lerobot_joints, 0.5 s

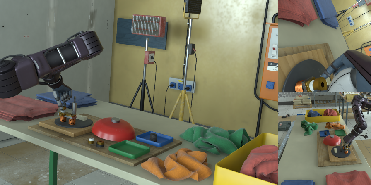R joints 112 18 -119 113 58 -64 79, 501 4 103, 10 -24 -97, 92 39 0, 11, tips 13 23 104, 13 55 105, 6 38 53, -8 35 48, -18 35 43. Torso joints 565. Base. Camera -644 -1062 505, 84 51 -20, 53 -84 7
{"j1.pos": 111.9, "j2.pos": 17.8, "j3.pos": -119.5, "j4.pos": 112.5, "j5.pos": 58.2, "j6.pos": -64.2, "j7.pos": 79.2, "grip.pos": 14, "thumb_x.pos": 13.1, "thumb_y.pos": 23.0, "thumb_z.pos": 104.0, "index_x.pos": 13.3, "index_y.pos": 55.1, "index_z.pos": 105.3, "middle_x.pos": 5.6, "middle_y.pos": 38.0, "middle_z.pos": 52.8, "ring_x.pos": -8.2, "ring_y.pos": 34.7, "ring_z.pos": 47.7, "little_x.pos": -18.3, "little_y.pos": 34.8, "little_z.pos": 43.1, "t1.pos": 564.7, "forward.pos": 0.0, "left.pos": 0.0, "turn_left.pos": 0.0}

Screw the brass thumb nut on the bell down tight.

{"j1.pos": 118.2, "j2.pos": -8.2, "j3.pos": -133.4, "j4.pos": 84.6, "j5.pos": 101.0, "j6.pos": -81.3, "j7.pos": 116.4, "grip.pos": 0, "thumb_x.pos": 14.9, "thumb_y.pos": 35.3, "thumb_z.pos": 100.5, "index_x.pos": 14.9, "index_y.pos": 41.4, "index_z.pos": 101.2, "middle_x.pos": 5.6, "middle_y.pos": 37.5, "middle_z.pos": 53.3, "ring_x.pos": -8.2, "ring_y.pos": 35.2, "ring_z.pos": 47.2, "little_x.pos": -17.9, "little_y.pos": 34.1, "little_z.pos": 43.1, "t1.pos": 564.7, "forward.pos": 0.1, "left.pos": 0.0, "turn_left.pos": 0.0}
